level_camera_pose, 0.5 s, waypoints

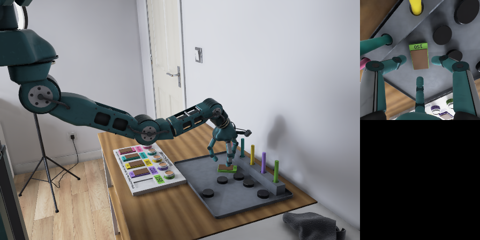R 152 564 1130, 0 100 0, -76 0 -65, 61, tips 0 -42 152, 32 19 152, -32 18 152. Base. Camera 618, -2 32 95, 100 6 0
R538641533500600500424500435061t500500500i500500500m500500500 B500500500

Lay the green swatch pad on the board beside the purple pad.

R538645533500600500424500435065t500501500i503502500m496503501
